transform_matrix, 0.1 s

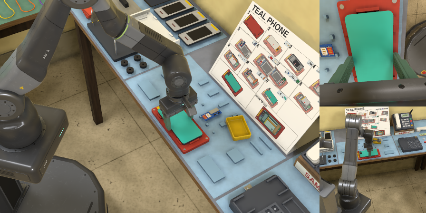R 554 156 31, 6 5 -100, -71 -70 -8, 75. Base. Camera 696 -681 1087, -16 63 -76, 97 24 0
matrix: 0.703 -0.709 0.059 0.554 -0.711 -0.701 0.054 0.156 0.003 -0.081 -0.997 0.031; gripper: 0.075
base: 0.000 0.000 0.000

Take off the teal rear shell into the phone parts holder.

matrix: 0.702 -0.710 0.060 0.552 -0.712 -0.700 0.055 0.153 0.003 -0.081 -0.997 0.030; gripper: 0.066
